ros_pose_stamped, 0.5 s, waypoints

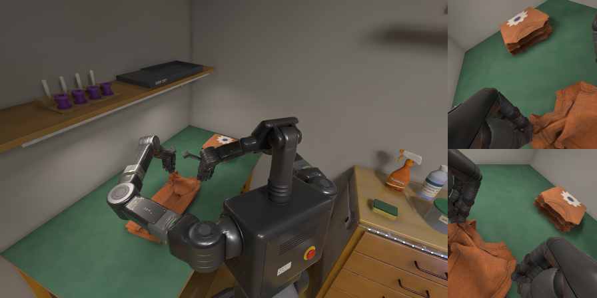R 512 16 70, 5 17 -98, 84 -55 -5, 0, tips 14 47 118, 24 52 126, 3 48 125, -12 51 121, -28 53 109. L 638 118 64, -14 -4 -99, -64 77 6, 0, tips 15 -41 125, 22 -51 126, 3 -48 126, -13 -47 122, -28 -49 110. Base. Camera -257 405 776, 71 -47 -52, -51 -86 8
right_pose: {position: {x: 0.5118, y: 0.0165, z: 0.0696}, orientation: {x: -0.877, y: -0.472, z: -0.062, w: 0.063}}
right_gripper: {position: 0.0000}
right_thumb: {thumb_x: 0.0140, thumb_y: 0.0474, thumb_z: 0.1180}
right_index: {index_x: 0.0239, index_y: 0.0517, index_z: 0.1259}
right_middle: {middle_x: 0.0032, middle_y: 0.0483, middle_z: 0.1249}
right_ring: {ring_x: -0.0124, ring_y: 0.0508, ring_z: 0.1215}
right_little: {little_x: -0.0276, little_y: 0.0530, little_z: 0.1092}
left_pose: {position: {x: 0.6378, y: 0.1185, z: 0.0639}, orientation: {x: 0.341, y: -0.937, z: -0.003, w: 0.075}}
left_gripper: {position: 0.0000}
left_thumb: {thumb_x: 0.0150, thumb_y: -0.0414, thumb_z: 0.1247}
left_index: {index_x: 0.0224, index_y: -0.0513, index_z: 0.1260}
left_middle: {middle_x: 0.0028, middle_y: -0.0485, middle_z: 0.1257}
left_ring: {ring_x: -0.0126, ring_y: -0.0469, ring_z: 0.1215}
left_little: {little_x: -0.0279, little_y: -0.0493, little_z: 0.1095}
base: {forward: 0.0000, left: 0.0000, turn_left: 0.000}

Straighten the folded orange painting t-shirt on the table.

right_pose: {position: {x: 0.5271, y: -0.0049, z: 0.0686}, orientation: {x: -0.877, y: -0.472, z: -0.062, w: 0.063}}
right_thumb: {thumb_x: 0.0098, thumb_y: 0.0441, thumb_z: 0.1196}
right_index: {index_x: 0.0234, index_y: 0.0505, index_z: 0.1254}
right_middle: {middle_x: 0.0024, middle_y: 0.0505, middle_z: 0.1254}
right_ring: {ring_x: -0.0124, ring_y: 0.0509, ring_z: 0.1215}
right_little: {little_x: -0.0276, little_y: 0.0533, little_z: 0.1092}
left_pose: {position: {x: 0.6569, y: 0.0951, z: 0.0498}, orientation: {x: 0.341, y: -0.937, z: -0.003, w: 0.073}}
left_thumb: {thumb_x: 0.0203, thumb_y: -0.0822, thumb_z: 0.1006}
left_index: {index_x: 0.0178, index_y: -0.0260, index_z: 0.1130}
left_middle: {middle_x: 0.0054, middle_y: -0.0370, middle_z: 0.1193}
left_little: {little_x: -0.0278, little_y: -0.0498, little_z: 0.1095}
base: {forward: -0.0001, left: -0.0002, turn_left: 0.000}
